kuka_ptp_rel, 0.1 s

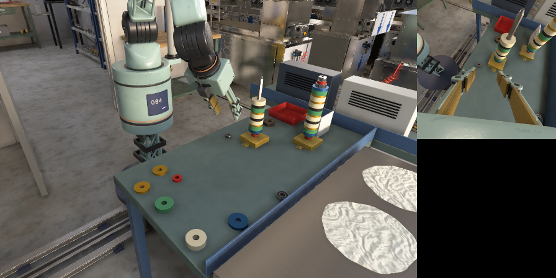R joints 18 39 115 37 54 25, 633 -19 186, -16 56 -81, 96 29 1, 69. Torso joints 162. Camera 1252 -669 609, -63 58 -52, 67 74 2

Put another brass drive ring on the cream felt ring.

PTP_REL {A1 1.56, A2 0.71, A3 -0.64, A4 -1.90, A5 0.50, A6 -1.39}
